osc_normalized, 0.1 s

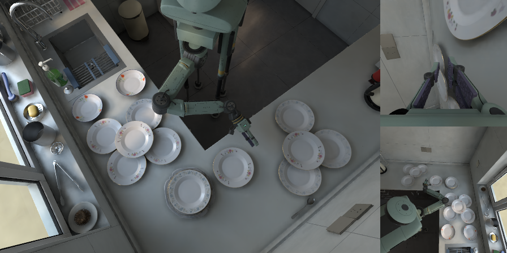R 555 476 896, 45 80 -39, -25 -30 -92, 19. Base. Camera 942 307 2053, -28 -16 -95, -37 93 -5

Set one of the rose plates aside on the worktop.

[-0.116, 0.091, -0.011, 0.031, -0.033, 0.096, 0.69, 0.000, 0.000, 0.000]
